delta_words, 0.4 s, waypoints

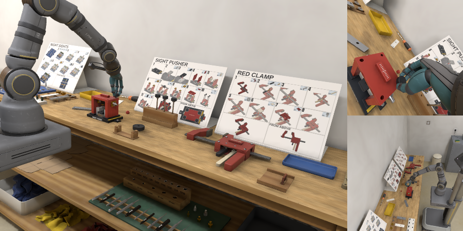R -238 302 1306, 0 100 -1, 29 1 96, 16, tips 13 25 104, 20 54 106, 4 54 105. Base. Camera 422, 2 28 96, 100 -7 0

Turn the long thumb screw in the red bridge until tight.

R right 0 cw 30 close 15t502518494i498489496m500491496 B500500500
